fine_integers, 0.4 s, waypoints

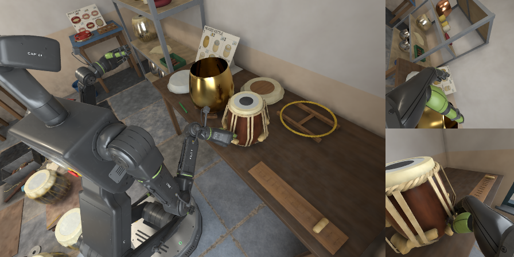R 420 -372 116, 68 -11 -72, -17 -99 0, 0, tips 18 49 121, 16 58 121, 6 44 63, -10 43 56, -22 42 51. L 489 162 491, 65 -75 12, -76 -63 17, 96, tips 15 12 123, 21 -106 124, 4 -106 125, -13 -107 122, -28 -104 102. Base. Camera -114 -544 821, 54 39 -74, 41 -89 -17
42006,-37235,11650,28514,-2381,11413,0,1755,4884,12131,1632,5848,12081,626,4449,6306,-1005,4341,5572,-2195,4178,5107,48924,16166,49086,16062,-5742,16629,9600,1502,1197,12309,2112,-10565,12424,399,-10619,12530,-1256,-10690,12154,-2816,-10437,10222,0,0,0

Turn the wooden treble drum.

42537,-37431,11850,28385,-2227,11692,0,2009,7574,10500,2077,3435,11019,614,4334,6481,-1034,4281,5582,-2155,4181,5122,49189,16068,49086,16075,-5749,16627,9600,1502,1195,12310,2112,-10563,12425,399,-10616,12531,-1257,-10692,12153,-2816,-10435,10223,40,-26,5
